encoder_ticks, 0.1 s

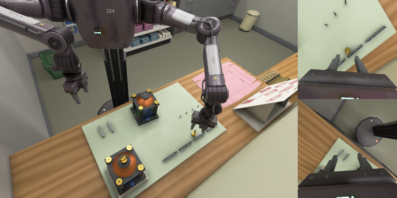R joints 116 36 -115 123 -71 13 -77, 391 -123 237, 0 0 -100, -94 33 0, 65. L joints 92 53 -121 65 -64 13 -96, 535 453 95, 0 0 -100, 36 93 -1, 47. Torso joints 819. Base. Camera 888 112 818, -62 11 -78, 10 99 6
3369,2461,744,3446,1235,2191,1177,65,3098,2647,672,2783,1322,2201,953,47,819,0,0,2048

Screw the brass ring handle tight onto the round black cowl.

3369,2462,744,3447,1235,2191,1178,65,3082,2643,674,2775,1337,2197,959,47,819,0,0,2048
